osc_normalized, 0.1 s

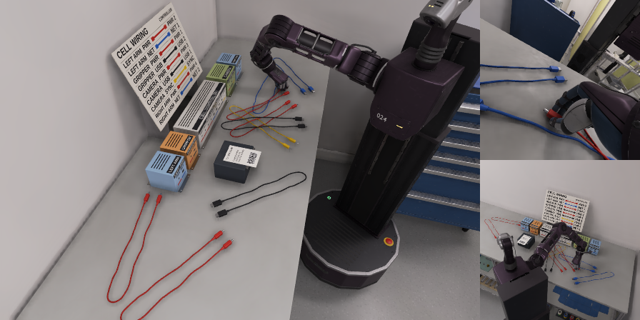R 36 -539 14, -18 -7 -98, -36 93 0, 8, tips 13 29 104, 20 49 105, 6 49 105, -8 34 55, -18 33 49. Base. Camera 993 237 831, -45 -51 -73, -74 67 0

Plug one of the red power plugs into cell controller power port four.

[0.000, 0.000, 0.000, 0.000, 0.000, 0.000, 1.00, 0.000, 0.000, 0.000, 0.000, 0.000, 0.000, 0.000, 0.000, 0.000, 0.000, 0.000, -0.008, 0.000, 0.000, 0.000, 0.000, 0.000, 0.000]
